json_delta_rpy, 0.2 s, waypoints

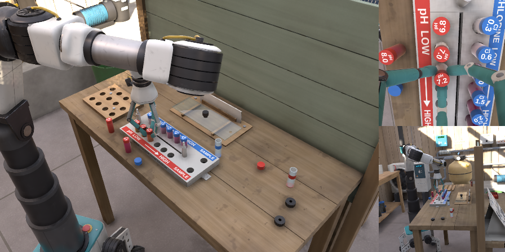R 225 -351 56, 0 0 -100, 51 -86 0, 17, tips 0 -14 198, 12 8 199, -13 8 199. Base. Camera -569 -773 814, 73 25 -64, 30 -95 -4

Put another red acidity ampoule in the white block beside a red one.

{"arm": {"position": {"x": 0.2, "y": -0.1, "z": -2.6}, "grip": 0.01, "thumb": {"thumb_x": 0.0, "thumb_y": 11.8, "thumb_z": -3.8}, "index": {"index_x": -14.9, "index_y": -9.9, "index_z": -6.7}, "middle": {"middle_x": 14.9, "middle_y": -8.9, "middle_z": -6.0}}, "base": {"forward": -0.2, "left": 0.1, "turn_left": 0.0}}
